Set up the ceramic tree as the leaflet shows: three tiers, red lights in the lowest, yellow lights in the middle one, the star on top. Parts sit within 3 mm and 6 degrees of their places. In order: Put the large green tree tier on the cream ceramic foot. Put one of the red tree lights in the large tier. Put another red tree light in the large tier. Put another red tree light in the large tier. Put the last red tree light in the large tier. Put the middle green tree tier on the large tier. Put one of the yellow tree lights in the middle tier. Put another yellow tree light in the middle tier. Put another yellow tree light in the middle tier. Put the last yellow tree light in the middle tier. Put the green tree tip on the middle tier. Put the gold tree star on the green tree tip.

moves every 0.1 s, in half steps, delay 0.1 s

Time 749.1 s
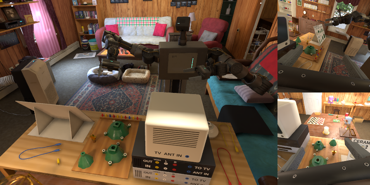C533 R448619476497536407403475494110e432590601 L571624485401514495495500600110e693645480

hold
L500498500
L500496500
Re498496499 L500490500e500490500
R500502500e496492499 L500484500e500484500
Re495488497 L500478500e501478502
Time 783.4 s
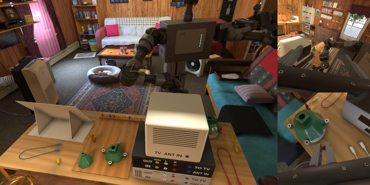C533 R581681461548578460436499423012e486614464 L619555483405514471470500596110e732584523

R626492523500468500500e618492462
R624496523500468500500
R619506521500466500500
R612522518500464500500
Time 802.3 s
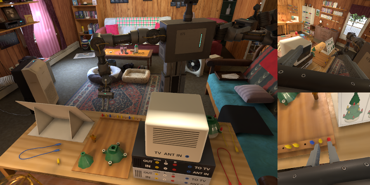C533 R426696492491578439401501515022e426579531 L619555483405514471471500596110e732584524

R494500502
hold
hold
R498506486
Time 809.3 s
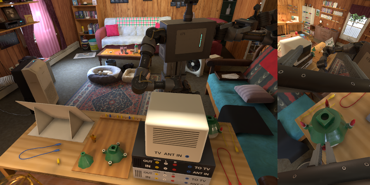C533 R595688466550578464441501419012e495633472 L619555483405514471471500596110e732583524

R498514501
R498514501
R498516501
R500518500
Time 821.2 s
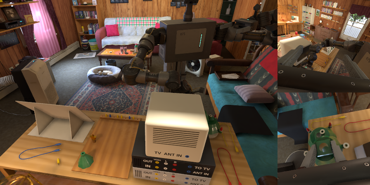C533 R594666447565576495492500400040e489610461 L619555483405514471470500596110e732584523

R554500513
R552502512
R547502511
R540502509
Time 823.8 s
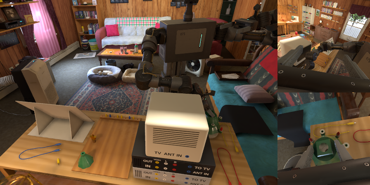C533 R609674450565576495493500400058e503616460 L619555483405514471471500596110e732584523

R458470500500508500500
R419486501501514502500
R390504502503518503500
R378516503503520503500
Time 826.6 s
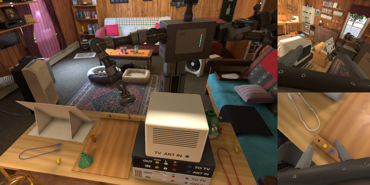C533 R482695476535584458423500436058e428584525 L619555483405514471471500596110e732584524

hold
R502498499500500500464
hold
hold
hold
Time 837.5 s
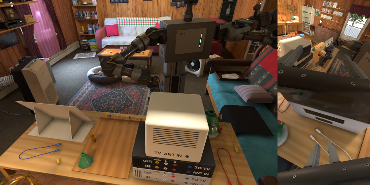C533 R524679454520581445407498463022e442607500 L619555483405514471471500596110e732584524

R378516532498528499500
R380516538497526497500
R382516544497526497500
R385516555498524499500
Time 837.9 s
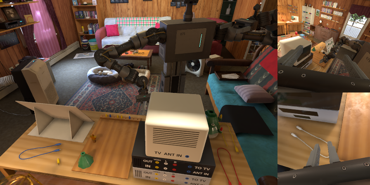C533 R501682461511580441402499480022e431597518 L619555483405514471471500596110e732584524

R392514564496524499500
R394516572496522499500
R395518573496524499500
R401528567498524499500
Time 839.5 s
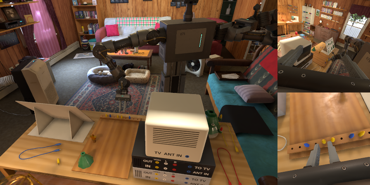C533 R461698482490578438401500517022e428594527 L619555483405514471471500596110e732583524

R498514471
R498514480
R499518490
R499524496
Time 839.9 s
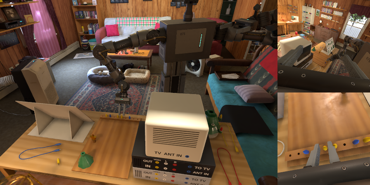C533 R460701478490578438401500517022e429595526 L619555483405514471471500596110e732583524

R500522500e505518494
R500518500e505514490
hold
R500504500
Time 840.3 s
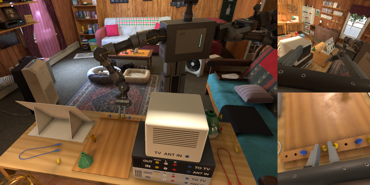C533 R460704478490578438401500517022e430598525 L619555483405514471470500596110e732583524

hold
hold
R500500500500500500486
hold
hold
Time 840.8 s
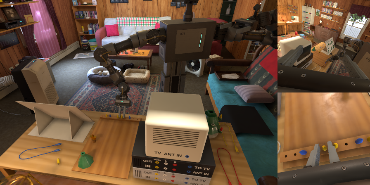C533 R460705478490578438401500517012e430598525 L619555483405514471471500596110e732583524

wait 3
R500494500
R500484500
R505470496500498500500
R516458491500494500500
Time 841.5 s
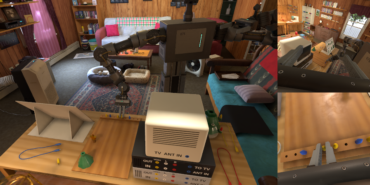C533 R460703478490578438401500517012e429596525 L619555483405514471470500596110e732583524

R539456478500488500500
R570460460500478500500
R595470446500470500500
R607476441500466500500
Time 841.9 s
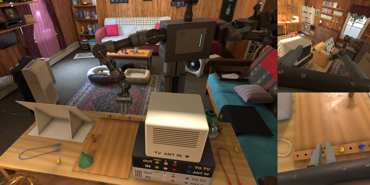C533 R469695473496578437400500507012e429593524 L619555483405514471470500596110e732583524

R612480443500468500500
R612480450500472500500
R616480455500476500500
R617480459500480500500
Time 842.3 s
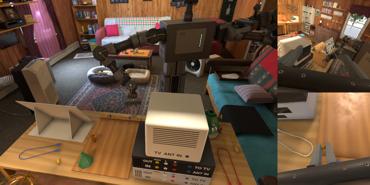C533 R490691462508578438401499487012e432600518 L619555483405514471470500596110e732583524

R618480460500484500500
R618480462500486500500
R619482466502488499500
R618482469502490499500e564546414
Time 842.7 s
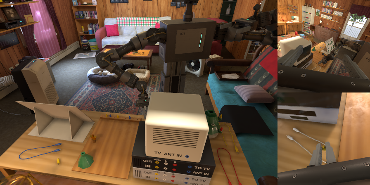C533 R512688454514578439403499476012e440611507 L619555483405514471470500596110e732583524

R619482471502492499500e576540400
R619482473500492500500e594534390
R620482474500494500500e615528382
R618482475501494502500
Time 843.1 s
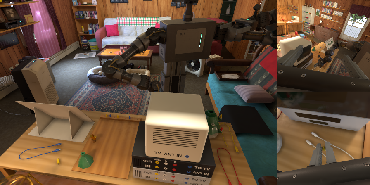C533 R535684448518578440404500471012e456618488 L619555483405514471470500596110e732584523

R616482477
R618484477501498502500
R618484477501498502500e669478401
R619484479e669450409
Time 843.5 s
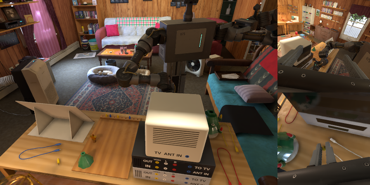C533 R557680443520577440405500468012e485619467 L619555483405514471470500596110e732583523

R619482479e666426419
R620484481502500501500e656418436
R615484480e643414455
R609482482502498499500e630418475
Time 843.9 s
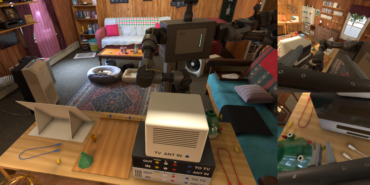C533 R580677439520578440405499467012e515604454 L619555483405514471470500596110e732583523

R593482484e601442488
R570486489e568472498
R542492494e536492502
hold
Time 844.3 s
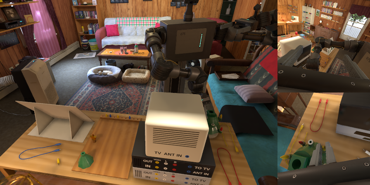C533 R596674436520578441406500467012e530597453 L620555483405513471470500596110e732584523

hold
hold
R500500500
R502500499
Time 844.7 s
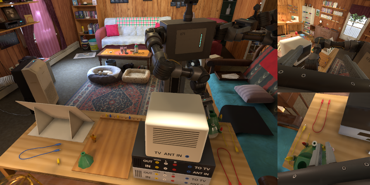C533 R597674436521578441406500467012e530597453 L619555483405514471471500596110e732583524

R513500496
R523502493
R533502490
R534502488
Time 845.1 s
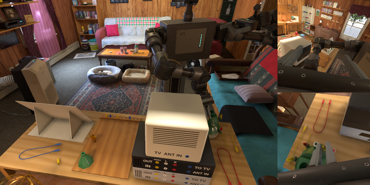C533 R600675434521578441406500467012e533597453 L619555483405514471470500596110e732583524

R534502488
R530502489
R523502493
R515502495
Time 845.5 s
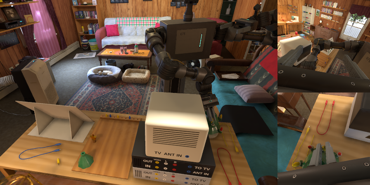C533 R606675432521578441406500467012e537597454 L619555483405514471470500596110e732583524

R508506498
R504510499
R500512500498498499500
R498512501
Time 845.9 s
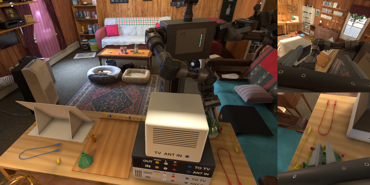C533 R608676432521578441406500467012e538598454 L619555483405514471471500596110e732583524

R498514501
R498516501
R500518500
R500518500
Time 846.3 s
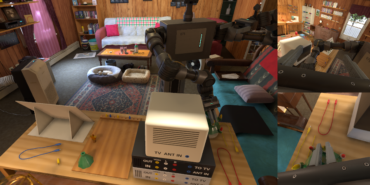C533 R608679432522577441406500466012e537600455 L619555483405514471471500596110e732583524

hold
hold
R498500501
hold
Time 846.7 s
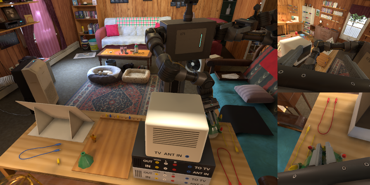C533 R608681432522577440406500466012e537601455 L619555483405514471471500596110e732583524

hold
R500500500501500502510
hold
hold
hold
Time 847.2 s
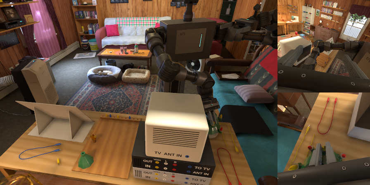C533 R608681432521578441406499466022e538601455 L619555483405514471471500596110e732583524

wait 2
R500490500
R500474500
R482462503
R451462511
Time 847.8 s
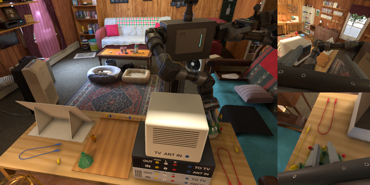C533 R608678432521578441406499466022e537599454 L619555483405514471471500596110e732583524

R415474517
R392492522e413490489
R378510526e400498493
R375518527
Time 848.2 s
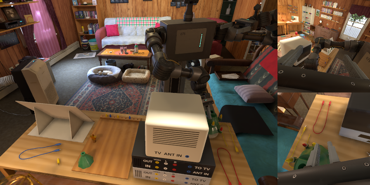C533 R592674435521578441406499466022e522597452 L619555483405513471471500596110e732583524

R376520527
R376520527502502499500
R376518527
R376518527
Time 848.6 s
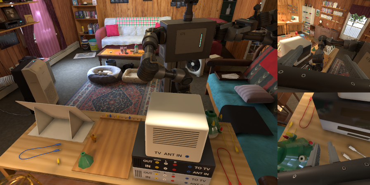C533 R569678441521578441406500466022e498599455 L619555483405513471471500596110e732583524

R376520527e333512563
R379520528e326516588
R378518531
R378516532
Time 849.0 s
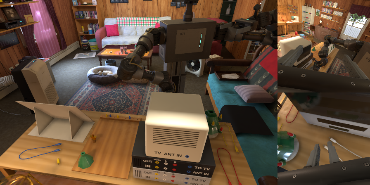C533 R546682446521578441406500467022e466602471 L619555483405514471471500596110e732584524

R380514530500500500500
R378514532
R382514531
R381516536
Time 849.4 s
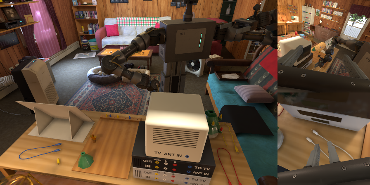C533 R523685453520579442405500467022e443602495 L619555483405514471471500596110e732584524

R382516538500500500500
R382518540
R383518541502500499500
R382520544502502501500
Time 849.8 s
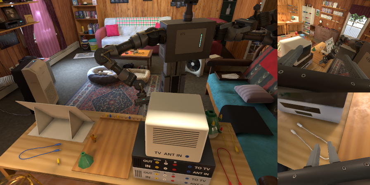C533 R501688460520579442405500467022e432594513 L619555483405514471471500596110e732584524

R383518548
R386518551502502501500
R386518553
R386518553504502501500
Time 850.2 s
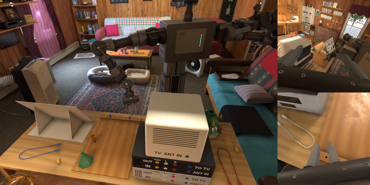C533 R479691470519580443405500468022e428585525 L619555483405514471471500596110e732584524

R390518556
R396518556504504501500
R412516549
R434512539502502501500
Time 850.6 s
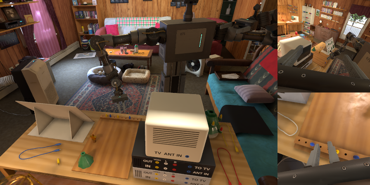C533 R459695481518581445405500470022e426579531 L619555483405514471471500596110e732584524

R459506523e498494515 Le498500501
R483502512
R496500501
hold
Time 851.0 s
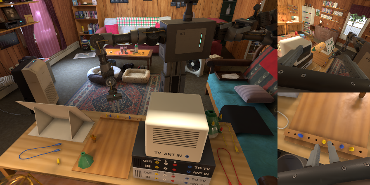C533 R452696485517582445405500470022e426579533 L619555483405514471471500596110e732584524

hold
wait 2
R506510486
R510518472
R513524467
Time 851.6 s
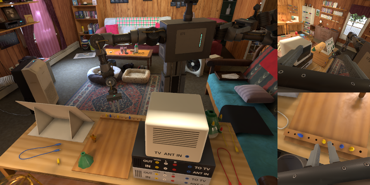C533 R452697484517582445405500470022e426580531 L619555484405514471471500596110e732584524

R508524472
R506526486
R503526495
R501522502
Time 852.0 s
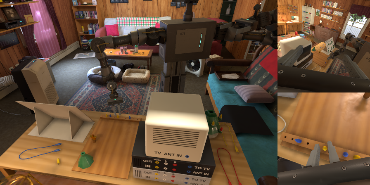C533 R454702479517582445405500470022e427585527 L619555483405514471470500596110e732584524

R500518500
hold
hold
hold
